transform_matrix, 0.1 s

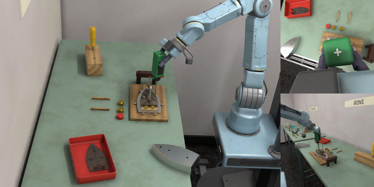R 487 84 232, 63 29 -72, 40 -92 -2, 41. Base. Camera 660 1682 1165, -5 -83 -56, -100 2 6
matrix: 0.662 0.400 0.633 0.487 0.278 -0.916 0.289 0.084 0.696 -0.015 -0.718 0.232; gripper: 0.041
base: 0.000 0.000 0.000

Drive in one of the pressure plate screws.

matrix: 0.658 0.399 0.638 0.492 0.277 -0.917 0.288 0.084 0.700 -0.013 -0.714 0.218; gripper: 0.032
